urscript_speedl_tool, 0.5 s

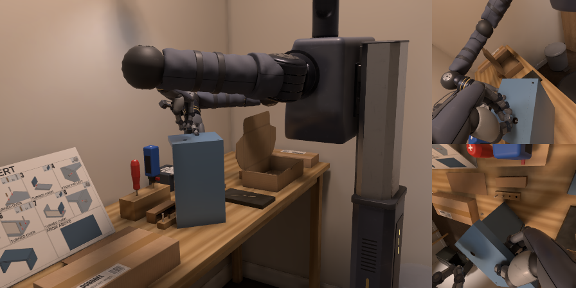R -75 296 1354, 31 -1 -95, -14 99 -5, 10, tips 16 34 124, 23 60 124, 4 57 124, -13 55 122, -27 56 109. L -108 241 1286, 0 100 0, -57 0 -82, 4, tips 15 -35 124, 24 -55 125, 6 -53 125, -10 -43 56, -22 -42 51. Base. Camera 569, -1 23 97, 100 4 0

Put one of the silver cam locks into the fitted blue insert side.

speedl(in_tool([-0.001, 0.001, -0.006, 0.00, 0.03, 0.00]), a=5) # right
rq_move(255) # right
set_thumb([0.000, 0.000, 0.000]) # right
set_index([-0.002, -0.002, -0.001]) # right
set_middle([0.000, 0.000, 0.000]) # right
set_ring([0.002, -0.003, -0.002]) # right
set_little([0.000, 0.000, 0.000]) # right
speedl(in_tool([-0.007, -0.012, 0.026, 0.00, 0.00, 0.00]), a=5) # left
rq_move(255) # left
set_thumb([0.002, -0.003, 0.000]) # left
set_index([-0.001, 0.002, 0.000]) # left
set_middle([0.000, 0.002, -0.002]) # left
set_ring([0.000, 0.000, 0.000]) # left
set_little([0.000, 0.000, 0.000]) # left
set_base([0.000, 0.000, 0.000])
